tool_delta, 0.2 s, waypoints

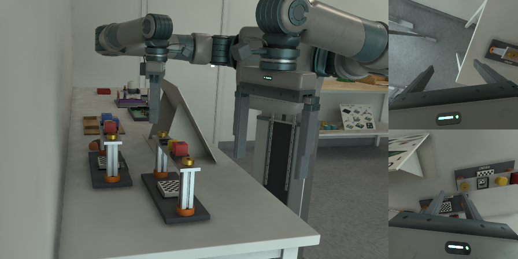R -106 241 1117, 0 100 -1, 2 -1 -100, 56. L 146 214 665, 1 100 0, -67 0 75, 128. Base. Camera 427, 1 24 97, 100 -5 0

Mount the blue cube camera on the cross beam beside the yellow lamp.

R471427509501500524500 L500500500500500500500 B500500500
